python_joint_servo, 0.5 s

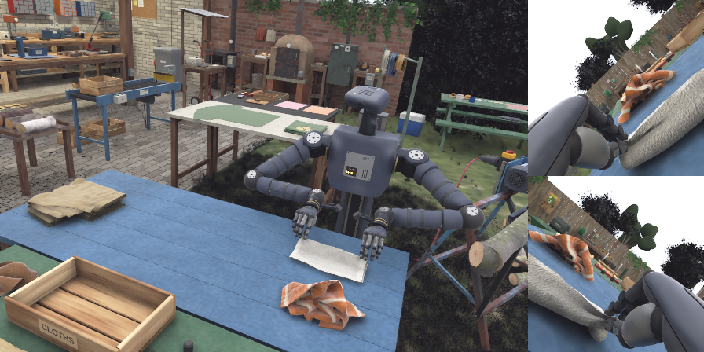R joints 48 43 -83 132 -25 -86 84, 509 -112 852, 66 -1 -75, 75 3 66, 0, tips 16 39 124, 22 53 127, 2 50 124, -12 47 122, -27 49 109. L joints 65 49 -98 130 -20 -78 91, 529 124 851, 67 0 -74, -73 17 -66, 0, tips 17 -41 124, 23 -53 127, 7 -51 126, -12 -47 122, -28 -49 109. Torso joints 589. Base. Camera 1796 179 1621, -87 -32 -38, -38 92 9
right.servo_j([0.846, 0.753, -1.441, 2.301, -0.434, -1.496, 1.465])
right.gripper.move(0.000)
right.move_thumb(0.016, 0.039, 0.124)
right.move_index(0.022, 0.053, 0.127)
right.move_middle(0.002, 0.050, 0.124)
right.move_ring(-0.012, 0.047, 0.122)
right.move_little(-0.027, 0.049, 0.109)
left.servo_j([1.141, 0.847, -1.718, 2.268, -0.356, -1.355, 1.585])
left.gripper.move(0.000)
left.move_thumb(0.017, -0.041, 0.124)
left.move_index(0.023, -0.053, 0.127)
left.move_middle(0.007, -0.051, 0.126)
left.move_ring(-0.012, -0.047, 0.122)
left.move_little(-0.028, -0.049, 0.109)
torso.move(0.589)
base.move(0.000, 0.000, 0.000)

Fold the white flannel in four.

right.servo_j([0.768, 0.757, -1.487, 2.330, -0.551, -1.528, 1.490])
right.move_thumb(0.021, 0.080, 0.100)
right.move_index(0.018, 0.025, 0.112)
right.move_middle(0.005, 0.040, 0.119)
left.servo_j([1.067, 0.853, -1.750, 2.304, -0.454, -1.403, 1.601])
left.move_thumb(0.021, -0.082, 0.100)
left.move_index(0.019, -0.026, 0.113)
left.move_middle(0.005, -0.038, 0.119)
left.move_ring(-0.012, -0.048, 0.122)
